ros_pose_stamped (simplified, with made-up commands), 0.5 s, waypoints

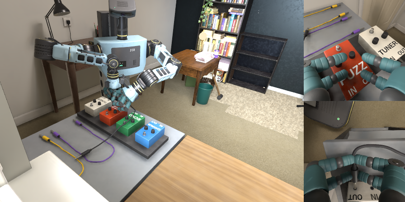R 317 -171 768, 1 -2 -100, 93 37 0, 0, tips 19 -5 107, 19 6 107, -19 12 108, -19 -11 107. L 467 -228 822, -16 -79 -60, -98 20 0, 23, tips 19 20 109, 19 -20 109, -19 -20 109, -19 19 109. Base. Camera 1226 -498 1324, -73 47 -50, 51 86 6
right_pose: {position: {x: 0.3167, y: -0.1709, z: 0.7676}, orientation: {x: 0.560, y: 0.828, z: -0.006, w: 0.009}}
right_gripper: {position: 0.0000}
right_thumb: {thumb_x: 0.0186, thumb_y: -0.0053, thumb_z: 0.1068}
right_index: {index_x: 0.0186, index_y: 0.0059, index_z: 0.1065}
right_middle: {middle_x: -0.0186, middle_y: 0.0117, middle_z: 0.1079}
right_ring: {ring_x: -0.0186, ring_y: -0.0108, ring_z: 0.1074}
left_pose: {position: {x: 0.4671, y: -0.2280, z: 0.8221}, orientation: {x: 0.565, y: -0.692, z: 0.285, w: 0.346}}
left_gripper: {position: 0.0232}
left_thumb: {thumb_x: 0.0186, thumb_y: 0.0198, thumb_z: 0.1093}
left_index: {index_x: 0.0186, index_y: -0.0196, index_z: 0.1091}
left_middle: {middle_x: -0.0186, middle_y: -0.0196, middle_z: 0.1089}
left_ring: {ring_x: -0.0186, ring_y: 0.0194, ring_z: 0.1088}
base: {forward: 0.0000, left: 0.0000, turn_left: 0.000}

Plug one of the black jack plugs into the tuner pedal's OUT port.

right_pose: {position: {x: 0.3325, y: -0.2086, z: 0.7655}, orientation: {x: 0.560, y: 0.828, z: -0.007, w: 0.011}}
right_gripper: {position: 0.0003}
right_thumb: {thumb_x: 0.0186, thumb_y: 0.0061, thumb_z: 0.0960}
right_index: {index_x: 0.0186, index_y: -0.0111, index_z: 0.0902}
right_middle: {middle_x: -0.0186, middle_y: -0.0077, middle_z: 0.0895}
right_ring: {ring_x: -0.0186, ring_y: 0.0072, ring_z: 0.0894}
left_pose: {position: {x: 0.4667, y: -0.2265, z: 0.8098}, orientation: {x: 0.568, y: -0.694, z: 0.282, w: 0.341}}
left_thumb: {thumb_x: 0.0186, thumb_y: 0.0197, thumb_z: 0.1084}
left_index: {index_x: 0.0186, index_y: -0.0195, index_z: 0.1091}
left_middle: {middle_x: -0.0186, middle_y: -0.0198, middle_z: 0.1092}
left_ring: {ring_x: -0.0186, ring_y: 0.0195, ring_z: 0.1092}
